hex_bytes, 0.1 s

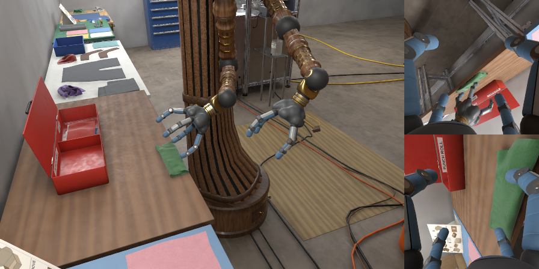R -149 640 1073, -84 46 -30, 54 63 -56, 161, tips 0 -91 179, 91 0 180, 0 90 180, -90 0 180. L 228 608 964, -57 81 -15, 28 2 -96, 160, tips 0 89 179, 90 0 179, 0 -90 179, -90 0 179. Base. Camera 1599, -2 51 86, 100 3 0

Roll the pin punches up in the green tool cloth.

82F7FE8107548AC7F93218008008008008008008008008008148007FC8008008008008008002F1800800800800800800800800800800800800800800800
